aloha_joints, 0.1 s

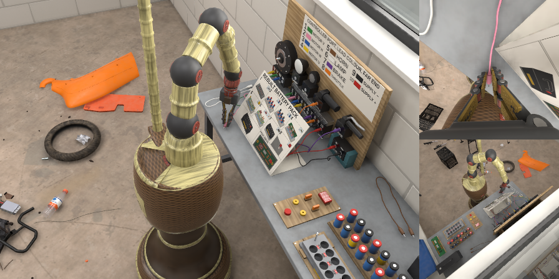R joints -40 9 46 101 -1 33 172, 345 258 28, -12 -12 -99, 75 -66 -1, 13. Torso joints 221. Base. Camera -315 -1125 1483, 26 64 -72, 93 -37 1
[-0.694, 0.166, 0.799, 1.763, -0.025, 0.578, 3.008, 0.10, 0.221, 0.000, 0.000, 0.000]

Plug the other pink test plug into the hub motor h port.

[-0.719, 0.126, 0.760, 1.773, -0.037, 0.648, 2.972, 0.05, 0.221, 0.000, 0.000, -0.001]
